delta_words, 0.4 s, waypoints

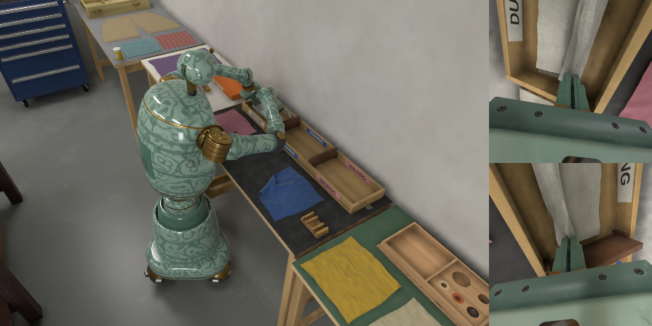R 180 1108 1509, 31 93 19, 80 -37 47, 3. L 69 1107 1693, 30 94 18, -80 35 -48, 3. Base. Camera 1155, 0 68 73, 100 -1 0

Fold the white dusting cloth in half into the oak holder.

R left 9 down 15 near 7 tipnear 1 open 2 L left 11 down 14 near 6 tipleft 1 open 2 B500500500
